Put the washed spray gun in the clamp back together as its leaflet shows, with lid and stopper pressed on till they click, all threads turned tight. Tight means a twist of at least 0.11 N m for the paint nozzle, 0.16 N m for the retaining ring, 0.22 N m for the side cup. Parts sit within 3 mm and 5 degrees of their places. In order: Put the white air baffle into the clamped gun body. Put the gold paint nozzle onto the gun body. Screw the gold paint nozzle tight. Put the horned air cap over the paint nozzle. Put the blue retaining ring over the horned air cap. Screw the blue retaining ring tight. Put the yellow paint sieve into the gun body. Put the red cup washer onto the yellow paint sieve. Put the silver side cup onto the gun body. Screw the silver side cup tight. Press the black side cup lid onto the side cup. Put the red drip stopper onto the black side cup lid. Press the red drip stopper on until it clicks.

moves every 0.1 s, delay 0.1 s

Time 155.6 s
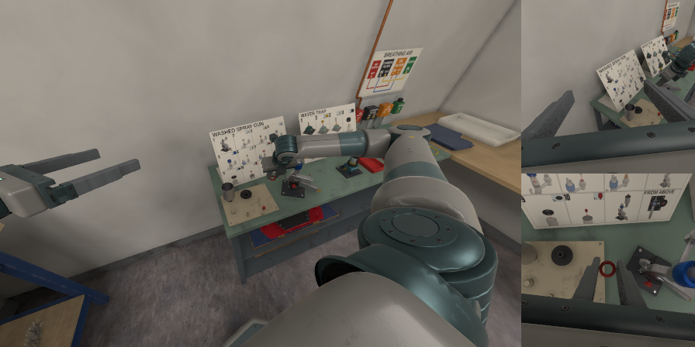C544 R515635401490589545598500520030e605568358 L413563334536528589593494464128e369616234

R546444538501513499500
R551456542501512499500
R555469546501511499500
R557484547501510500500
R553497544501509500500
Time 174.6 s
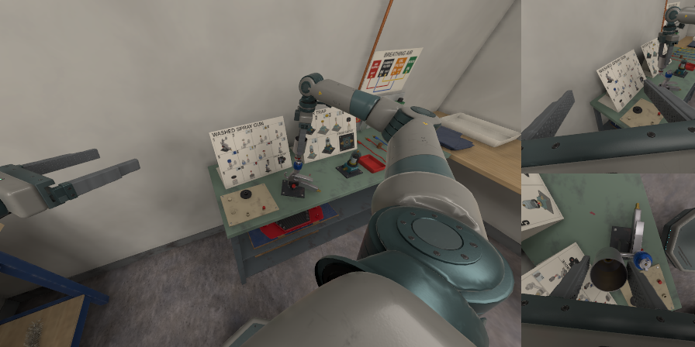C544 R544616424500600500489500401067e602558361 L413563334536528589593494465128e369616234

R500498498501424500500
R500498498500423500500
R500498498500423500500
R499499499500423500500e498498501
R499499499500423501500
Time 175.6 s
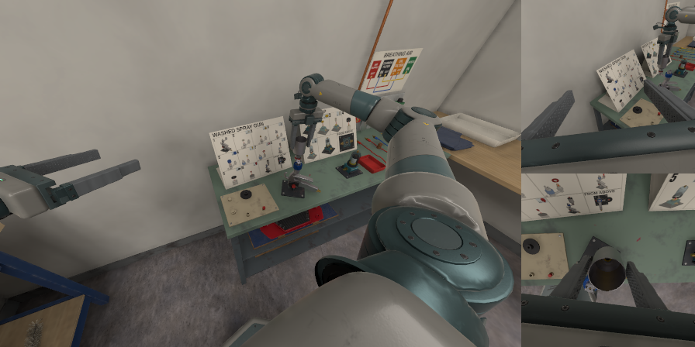C544 R544616424499600500591501540067e602559361 L413564334536528589593494464128e369616234

R500498498500423500500
R500498498500423501500e499497501
R500498498500423501500
R500498498500423501500
R500498498501423500500
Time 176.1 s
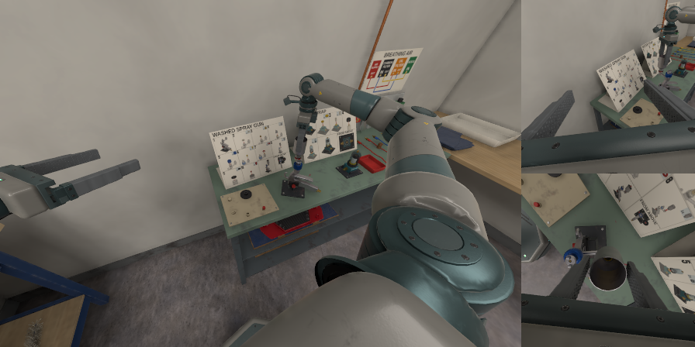C544 R544616424499600500514500599067e602557361 L413563334536528589593494465128e369616234

R500498499501424500500
R500498499501424500500
R499498499500424500500
R499499498500423500500
R499499498500423500500
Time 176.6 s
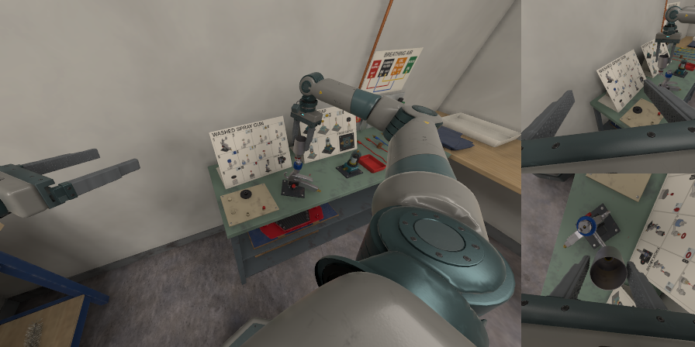C544 R544615424500600500431500573067e602557361 L413563334536528589593494464128e369616234

R500499498500424500500e497499502
R500498498500441500500
R500498498500463500500
hold
hold
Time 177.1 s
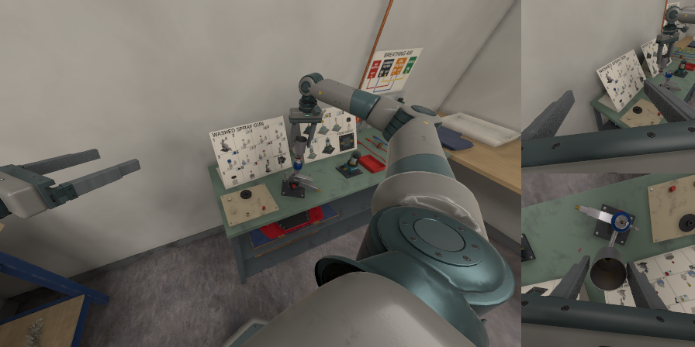C544 R544616424500600500400500494067e602558361 L413563334536528589593494464128e369616234

hold
hold
R500498499500500500460
R500498499500500500460
R500499499500500500460
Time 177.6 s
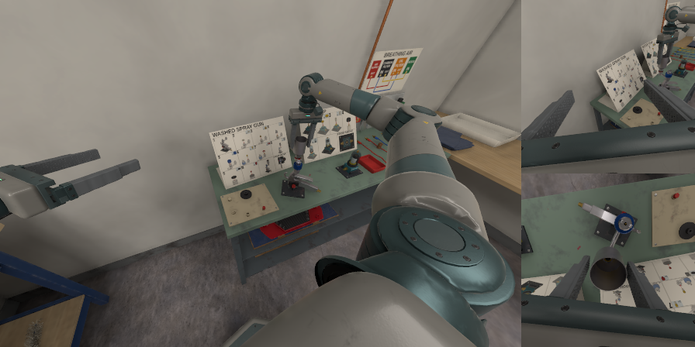C544 R544616424500600500401500489055e602558361 L413563334536528589593494464128e369616234

R500499499500500500490
R500499499500502500490
R500499499500518500490
R500499499500540500500
R500499499500560499500
R500499499500571499500
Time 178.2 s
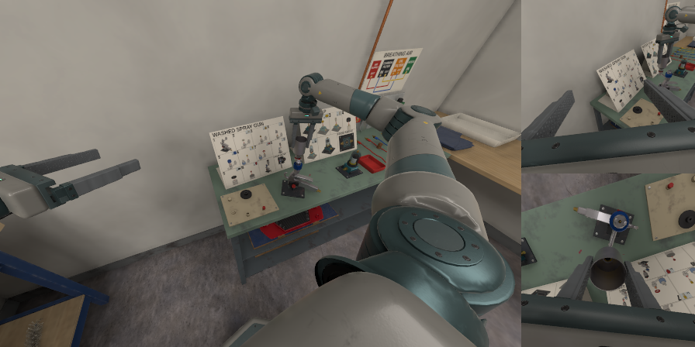C544 R544616424500600500402500518055e602558361 L413563334536528589593494464128e369616234

R500499499500575499500
R500499499500577499500e497500502
R501499499500577499500
R501499498500577499500
R501499498499577498500
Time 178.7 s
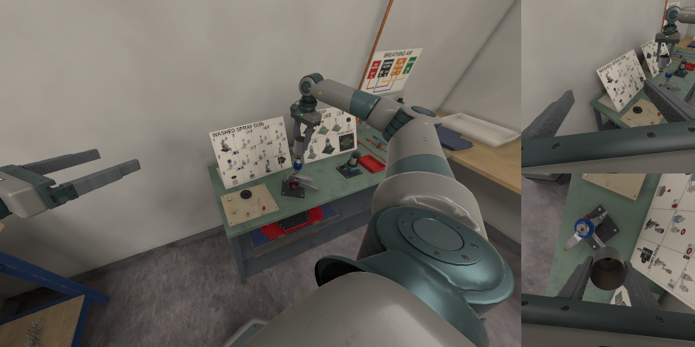C544 R544616424499600500452500588055e602558361 L413563334536528589593494464128e369616234

R501499498499577498500
R501499498499577499500
R501499498499577499500e495499504
R500499498499577499500
R500499498498577499500
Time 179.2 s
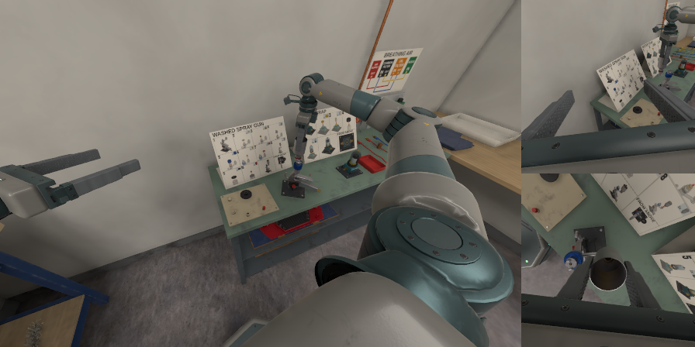C544 R544616424499600501558500582055e602558361 L413563334536528589593494464128e369616234

R500499498498577499500
R500499498498577499500
R500499498499577500500
R500499498499577500500
R500499498499577500500e497500502
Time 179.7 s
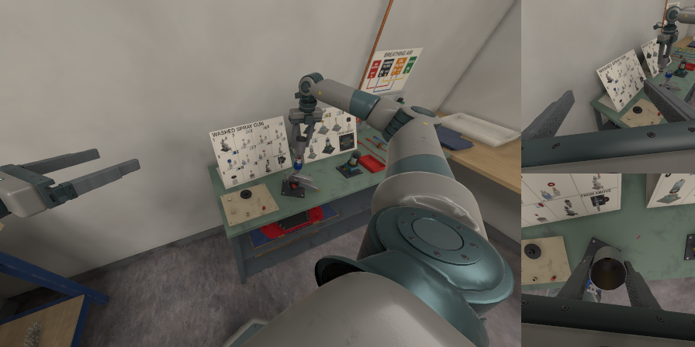C544 R544616424500600500600500505055e602558361 L413563334536528589593494465128e369616234

R500499498499577500500
R500499498499577500500
R500499498499577500500
R500499498499577500500
R500499498499577500500
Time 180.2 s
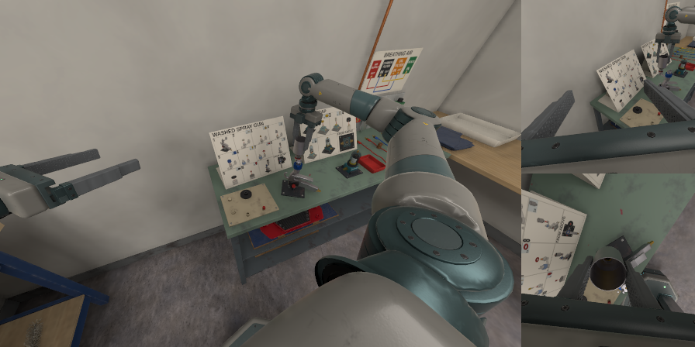C544 R544616424500600500549501413055e602559361 L413563334536528589593494464128e369616234

R500499498499577500500
R500499498499575499500e497498502
R500499498499559500500
R500499498499537500500
hold
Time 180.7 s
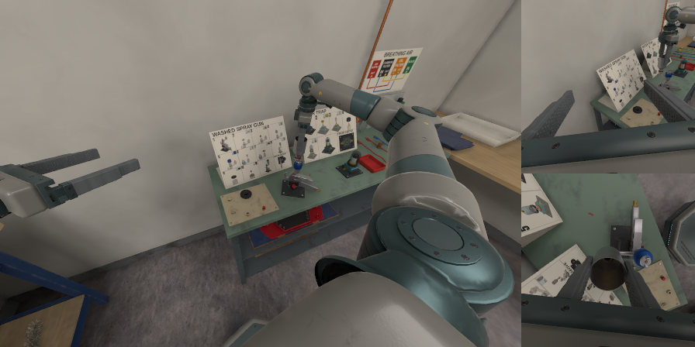C544 R544616424500600501469500405055e602558361 L413563334536528589593494465128e369616234

hold
hold
hold
R500499498499500500512
hold
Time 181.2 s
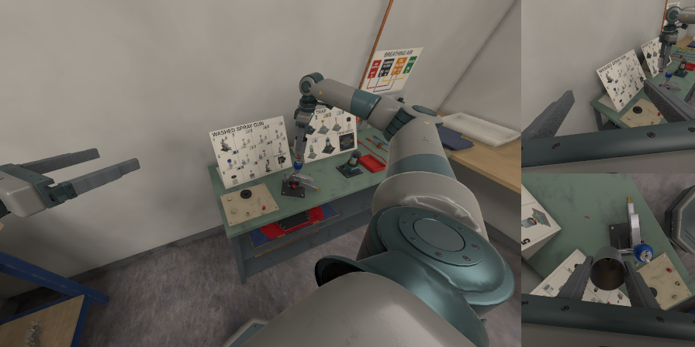C544 R544615424500600501460500408058e602558361 L413563334536528589593494464128e369616234

R500498498499499500500
R499498499500482500500
R499498499500460500500
R500498499501440500500
R500499498501430500500
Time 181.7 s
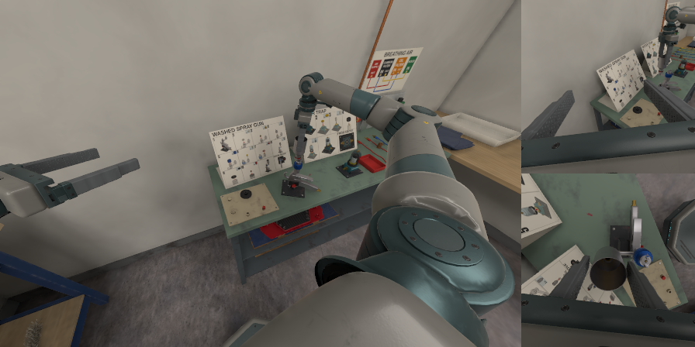C544 R544615424500600500489500401067e602558361 L413563334536528589593494464128e369616234

R500499498501426500500
R500499498500424500500
R500498499500423500500
R500498499501423500500
R499498499501423500500
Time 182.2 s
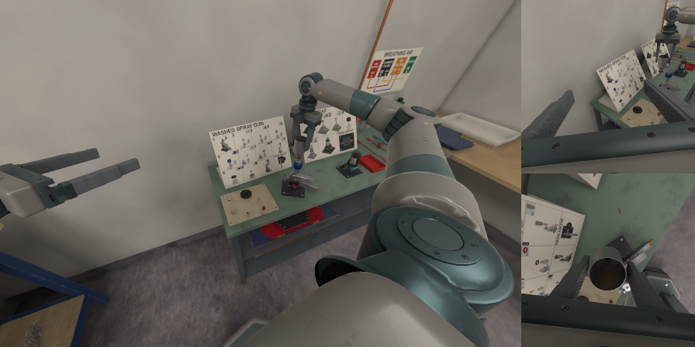C544 R544616424500600500577500436067e602558361 L413563334536528589593494464128e369616234

R500498499501423500500e499497501
R500498499501423500500
R500498499501423500500
R500499498500424500500
R499499498500424500500
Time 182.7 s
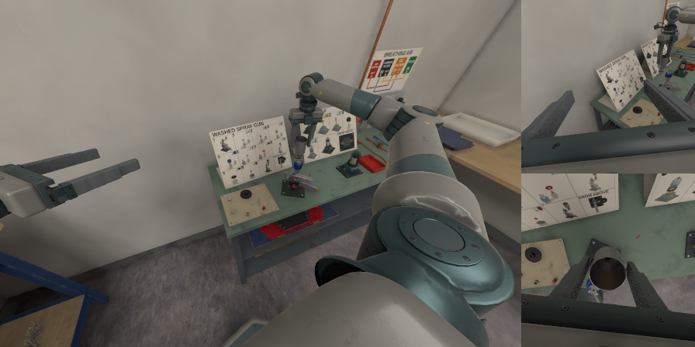C544 R544616424500600501598500521067e602558361 L413563334536528589593494464128e369616234

R499499498500424500500
R499499499501423500500
R500499499501423500500
R500498499501423500500
R500498498500423500500e498496502
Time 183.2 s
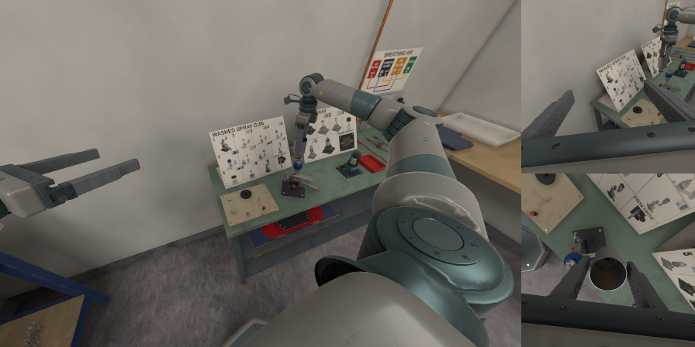C544 R544616424499600501535499594067e602558361 L413563334536528589593494464128e369616234

R500498498500423500500
R500498498500423500500
R500498499501423500500
R500498499501423500500
R500498498501424500500
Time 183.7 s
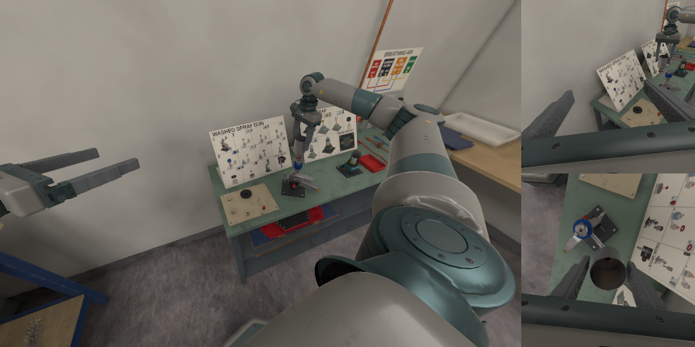C544 R544615424499600501439499579067e603556361 L413563334536528589593494464128e368616234

R500499498500424500500
R500499498500425499500
R499499498500441499500
R499499499500463500500
hold
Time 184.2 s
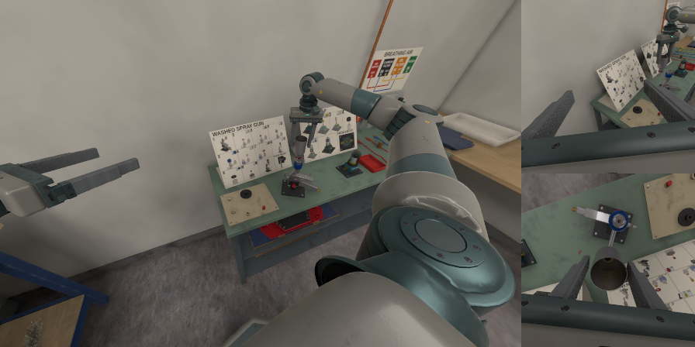C544 R544615424499600500400499495067e602557361 L413563334536528589593494464128e368616234

R500498498500494500500
R500498498
hold
R500498499500500500460
R500499499500500500460
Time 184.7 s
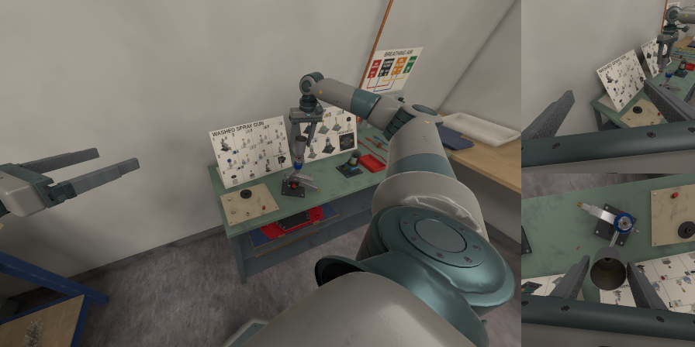C544 R544615424499600500401499489056e602557361 L413563334536528589593494464128e368616234

R500499499500500500490
R500499499500500500490
R500499499500501500490
R500499499500518500500
R500499499500540500500
R500499499500560500500e499497501
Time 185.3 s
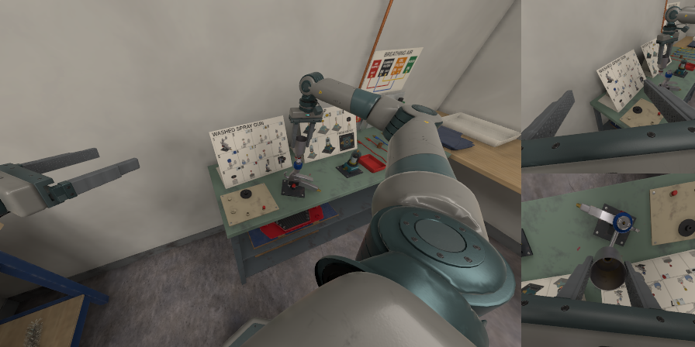C544 R544615424499600500400499503055e602557361 L413563334536528589593494464128e368616234

R500499499500571499500
R500499498499575499500
R500499498499576499500
R500499498499576499500
R500499498499576499500
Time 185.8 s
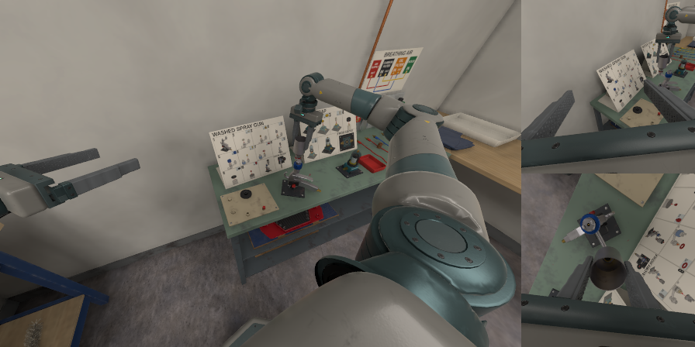C544 R544616424499600500444499583055e602557361 L413563334536528589593494464128e369616234

R500499498498577499500
R500499498498577499500
R500499498498577499500
R500499498498577499500
R500499498498577500500
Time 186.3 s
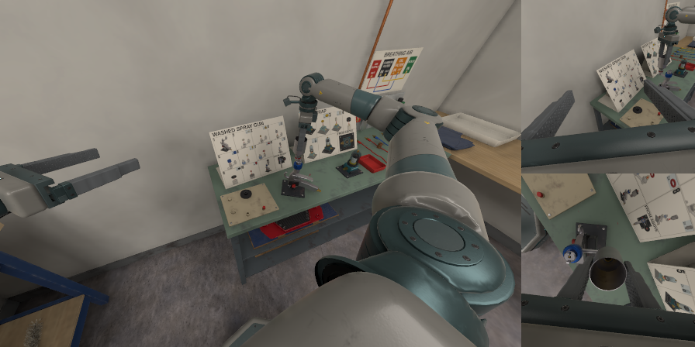C544 R544616424499600501531500595055e602558361 L413563334536528589593494464128e369616234

R500499498497577500500e495500503
R500499498497577500500
R500499498497577500500
R500499498498577500500
R500499498498577500500
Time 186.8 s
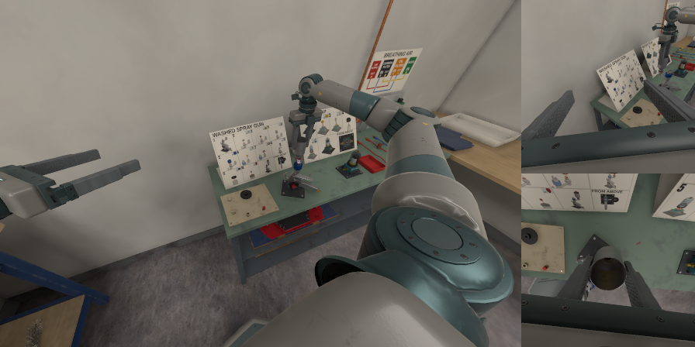C544 R544616424500600500599500515055e602559361 L413564334536528589593494465128e369616234

R500499498499577500500
R500499498499577500500e499499501
R500499498499577500500
R500499498499577500500
R500499498499577500500
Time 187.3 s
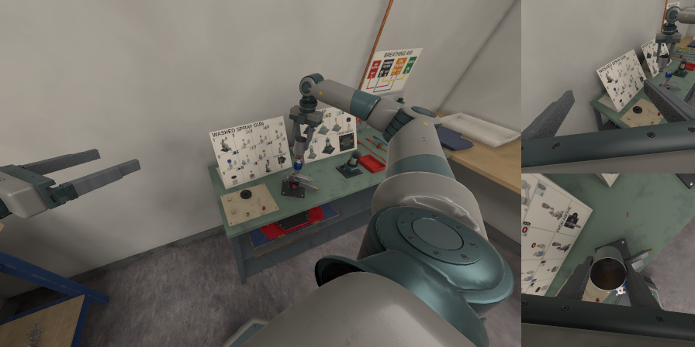C544 R544616424499600500572501431055e602558361 L413563334536528589593494465128e369616234

R500499498499577500500
R500499498498576500500
R500499498498575500500
R500499498498559500500
hold
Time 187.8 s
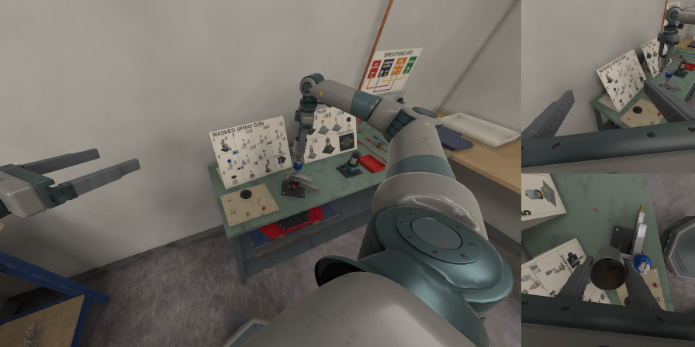C544 R544616424498600501482501402055e603558361 L413563334536528589593494464128e369616234

hold
hold
hold
R500499498499501500500
hold
hold
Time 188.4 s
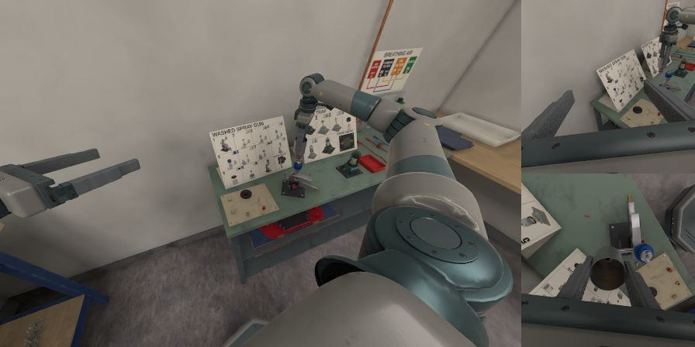C544 R544616424499600501460500408055e603559361 L413563334536528589593494464128e369616234

hold
R500499498499500500512
hold
R499498498499499500500
R499498498499483500500
R499498499500462500500e496496503
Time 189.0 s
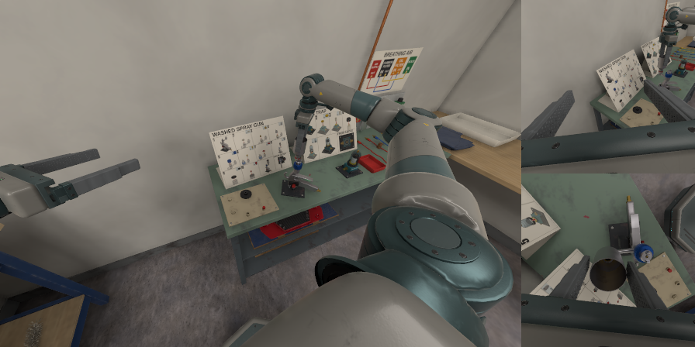C544 R544616424499600500460500408067e602559361 L413563334536528589593494464128e369616234

R500498499501444500500
R500498499501434500500
R501498498501430500500
R500499498501428499500
R500499499501427499500
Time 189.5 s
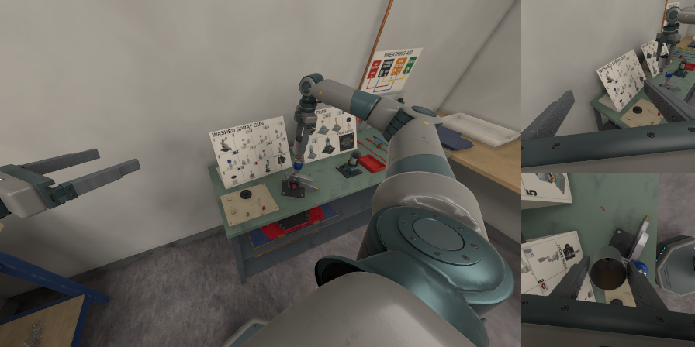C544 R544616424499600500532500405067e602558361 L413563334536528589593494464128e369616234

R500499499501427500500
R500498499501428500500
R500498499501428500500
R500498499502428500500
R500498499501427500500
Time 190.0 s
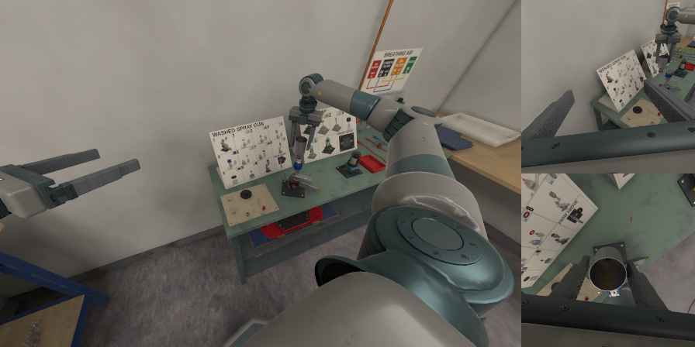C544 R544616424500600501593500462067e602558361 L413563334536528589593494464128e369616234

R500499499501427500500e500498500
R499499498501427500500
R499499498501428500500
R499498498501428500500
R500498499501428500500
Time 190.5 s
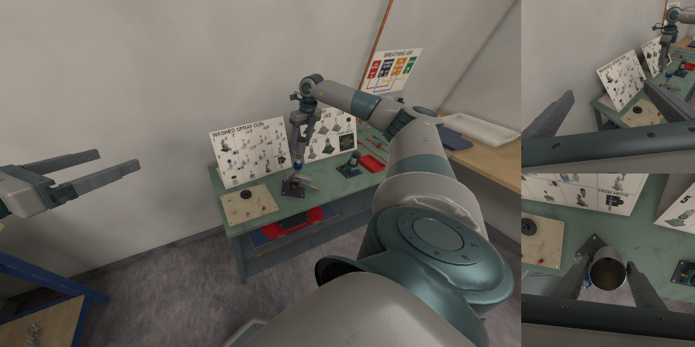C544 R544616424499600502584500554067e603558360 L413563334536528589593494464128e369616234

R500498499502427500500
R500499499502427500500
R499499498501427500500
R500499498501428499500e498497502
R499498498501429499500
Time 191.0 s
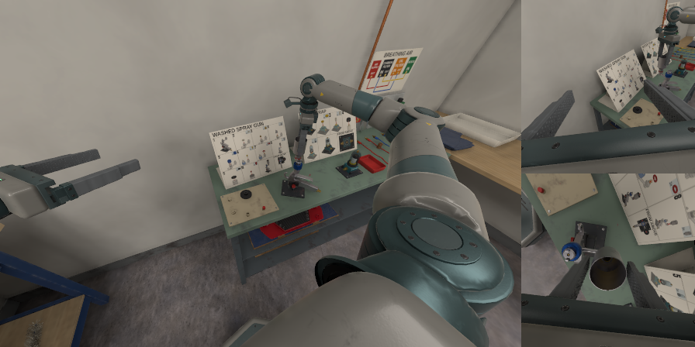C544 R544616424498600502505498600067e603558360 L413563334536528589593494464128e369616234

R500498498501445499500
R500498498501465500500
hold
hold
hold
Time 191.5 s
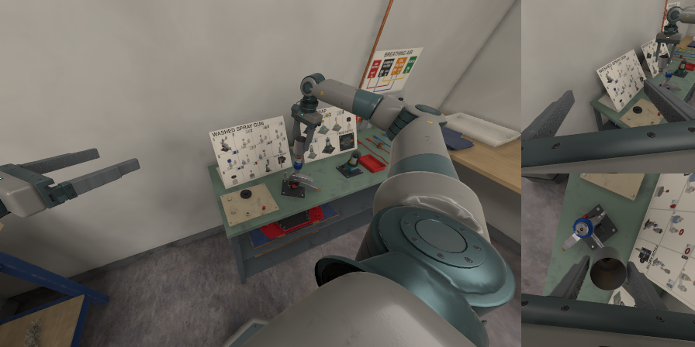C544 R544616424498600502442497581067e604557360 L413563334536528589593494464128e369616234

hold
R500499499500500500460
R500499499500500500460
R500498499500500500490
R500498499501500500490
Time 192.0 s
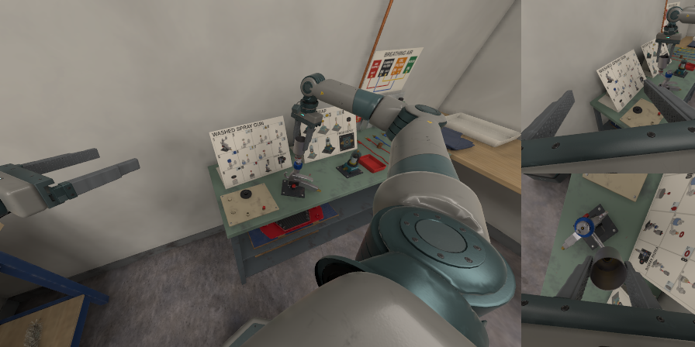C544 R544616424498600501441498581056e603557360 L413563334536528589593494464128e369616234

R500498499501502500490
R500498499501518501500
R500498499500540501500
R500498499500559501500
R500498499499570501500
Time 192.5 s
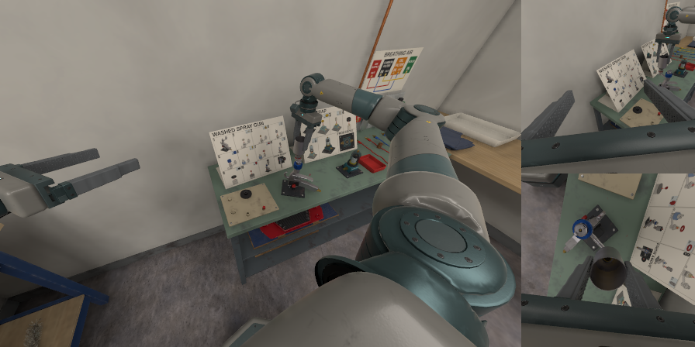C544 R544616424498600501460498591056e603557360 L413563334536528589593494464128e369616234

R500498499499574501500
R500498499499575501500
R500498499499576502500
R500498498498576502500
R499498498498576502500e499497501
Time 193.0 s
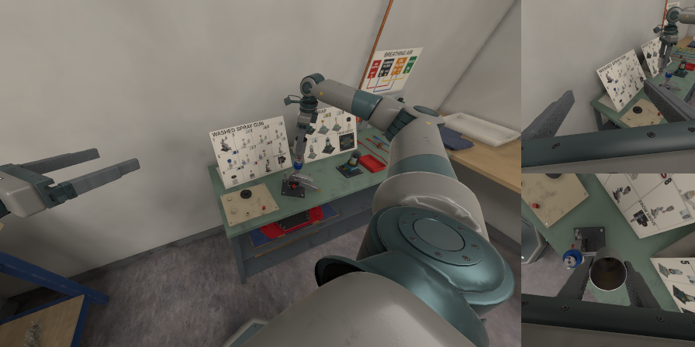C544 R544616424498600502543499590056e603558360 L413563334536528589593494464128e369616234

R499498498498576502500
R499498498498576503500
R499498498498576503500
R499498498498568503500
R499498498498557504500
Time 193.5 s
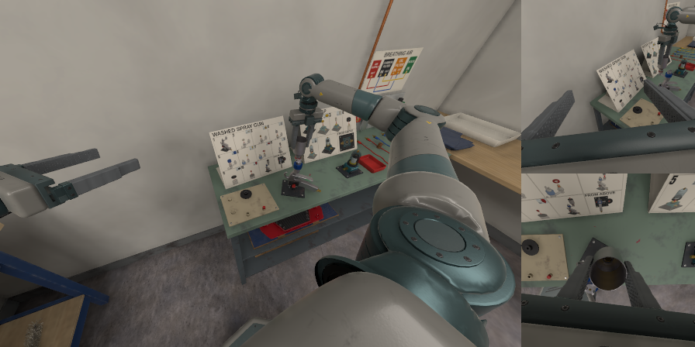C544 R544616424500600503600500503055e603557360 L413563334536528589593494464128e369616234

R499498498498548504500
R499498499499543504500
R499498499499541504500
R499498499500539503500
R499498499500530503500
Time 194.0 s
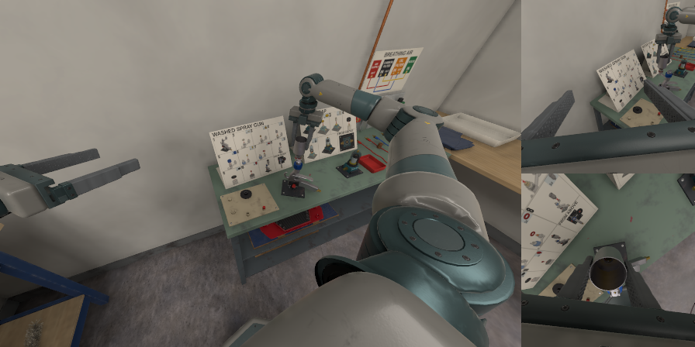C544 R544616424499600501585501448056e603558361 L413563334536528589593494464128e369616234

R499498499501519503500
hold
hold
hold
hold
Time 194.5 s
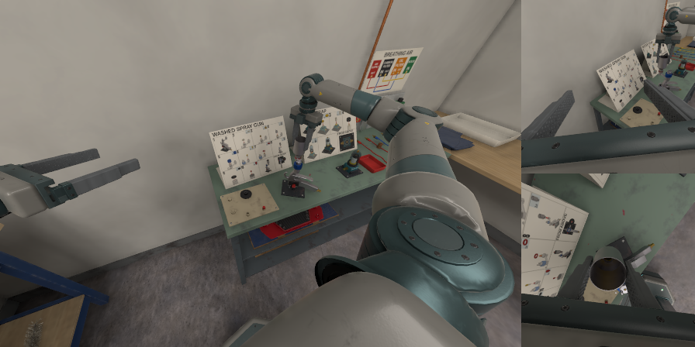C544 R544616424499600501569501428056e602558361 L413563334536528589593494464128e369616234

R500498499501502502513
hold
hold
hold
hold
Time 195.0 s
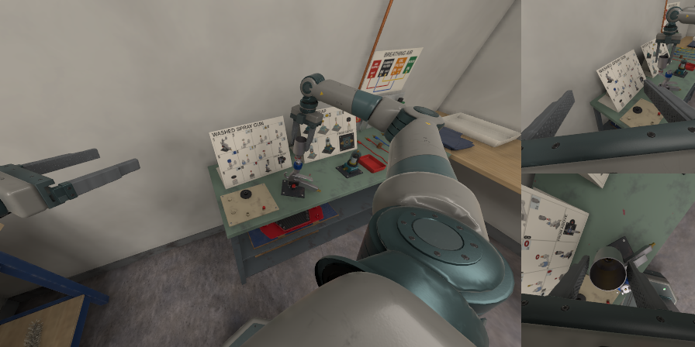C544 R544616424498600501568502427069e603558360 L413563334536528589593494464128e369616234

hold
R499491498
R499482498
R499466498
R496456497501499501500
R481456490502494501500
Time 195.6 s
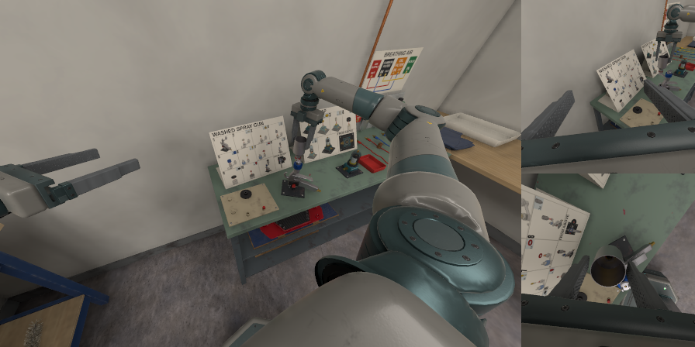C544 R544611424497600502568503427069e603556360 L413563334536528589593494464128e369616234

R463464483505487502500
R444479475507480502500e486496509
R434494471510475502500e485499509
R431511469511471502500
R432525470513468501500
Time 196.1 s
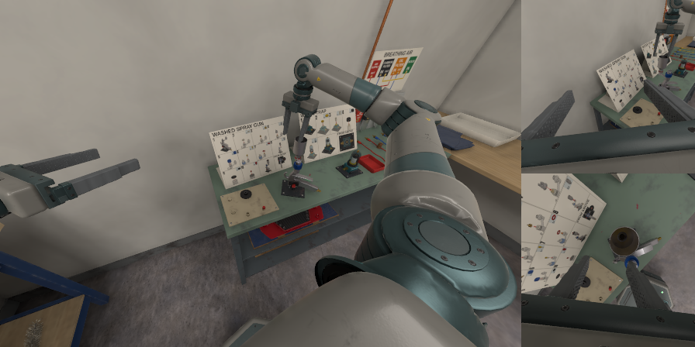C544 R528601417494599509581510442069e599555363 L413563334536528589593494465128e369616234

R438540472514466501500
R444552475515464500500
R449559478516464499500
R451562479517464498500
R452563479518465497500
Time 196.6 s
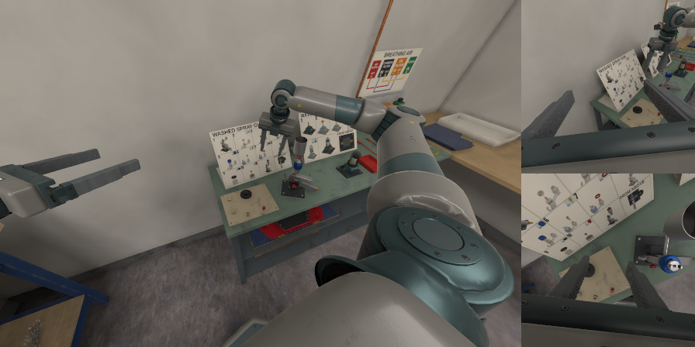C544 R507615409488597522597516481069e595560365 L413563334536528589593494464128e369616234

R452563479518466496500e479528507
R453563479517468495500e473530508
R454563479516470495500e469532508
R457561480515474495500e467534507
R461558482513478495500
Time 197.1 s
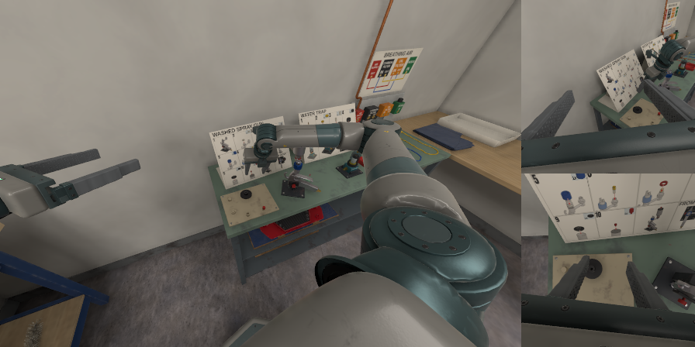C544 R489640402481591537596509527069e587571368 L413563334536528589593494465128e369616234

R472548486509485497500
R483537491
R492522495
R498512497501499500500
hold
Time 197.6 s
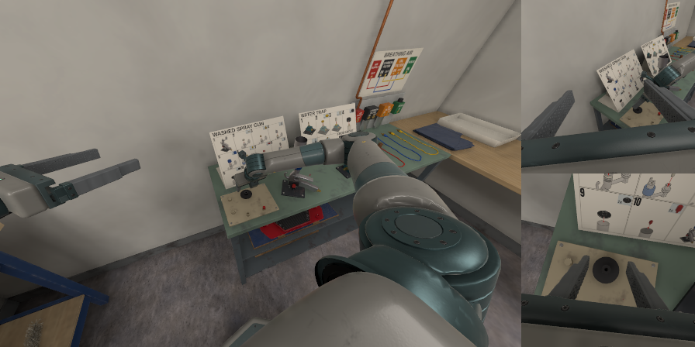C544 R479658397477587543589501546069e578581369 L413563334536528589593494465128e369616234

R500501499
hold
hold
R500502499501500500465
R500505499
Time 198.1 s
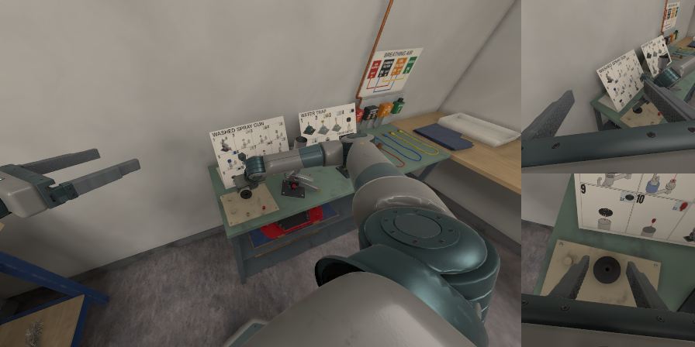C544 R479659397477587543589501546069e578582369 L413563334536528589593494464128e369616234

R500512499
R501517500501501499500
R501518500
R501515500
R500509499500500500500
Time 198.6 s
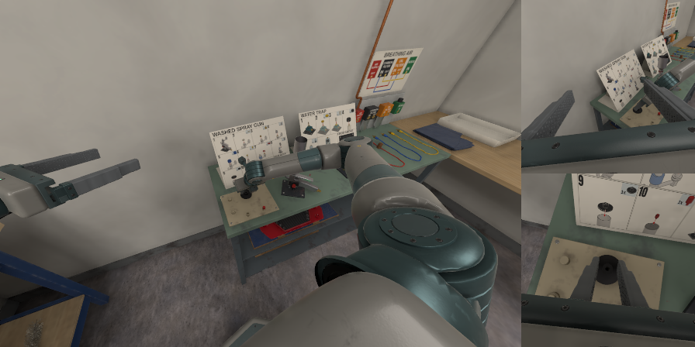C544 R479664398478587544589500546034e577585368 L413563334536528589593494465128e369616234

hold
hold
hold
hold
R500499499500500500467
hold
